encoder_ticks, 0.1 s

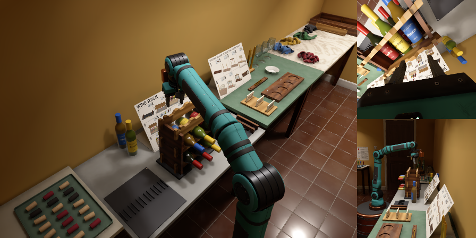R joints 15 0 79 -3 90 6, 660 -168 392, 17 -9 -98, 37 93 -3, 56. Base. Camera -64 462 1085, 57 -52 -64, -66 -75 1
2214,2050,2949,2017,3068,2122,56,0,0,2048

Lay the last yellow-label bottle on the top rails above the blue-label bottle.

2182,2105,2917,2058,3099,1868,56,0,0,2048
